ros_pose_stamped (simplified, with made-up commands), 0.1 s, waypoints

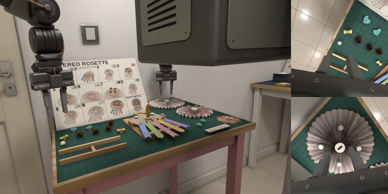R 701 -227 66, 9 -5 -99, -45 -89 0, 46. L 450 323 123, 0 0 -100, 28 -96 0, 34. Base. Camera -167 301 279, 89 -41 -22, -43 -90 -5
right_pose: {position: {x: 0.7014, y: -0.2269, z: 0.0664}, orientation: {x: 0.971, y: -0.234, z: 0.051, w: 0.013}}
right_gripper: {position: 0.0455}
left_pose: {position: {x: 0.4498, y: 0.3231, z: 0.1228}, orientation: {x: -0.990, y: -0.143, z: -0.002, w: 0.001}}
left_gripper: {position: 0.0339}
base: {forward: 0.0000, left: 0.0000, turn_left: 0.000}

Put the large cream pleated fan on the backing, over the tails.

right_pose: {position: {x: 0.7014, y: -0.2268, z: 0.0653}, orientation: {x: 0.973, y: -0.225, z: 0.051, w: 0.013}}
left_pose: {position: {x: 0.4496, y: 0.3231, z: 0.1226}, orientation: {x: -0.990, y: -0.143, z: -0.002, w: 0.001}}
base: {forward: 0.0006, left: 0.0000, turn_left: -0.001}
